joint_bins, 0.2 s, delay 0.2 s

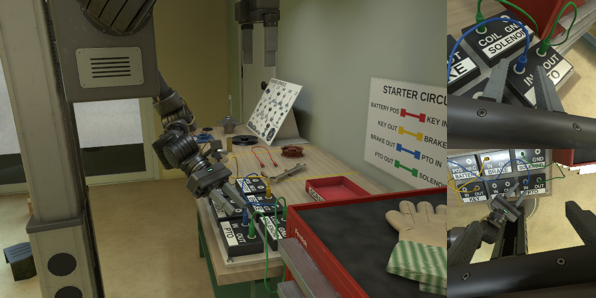R joints 141 26 -115 141 -54 28 -156, 344 -178 420, 0 0 -100, 0 -100 0, 110. L joints 28 8 -109 106 39 -48 23, 291 -160 79, 47 -71 -52, -84 -55 0, 34. Torso joints 874. Base. Camera 54 -879 454, 27 92 -29, 96 -29 -3

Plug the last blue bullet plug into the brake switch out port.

128 128 128 128 128 128 128 255 167 144 129 154 61 116 195 79 128 128 128 128
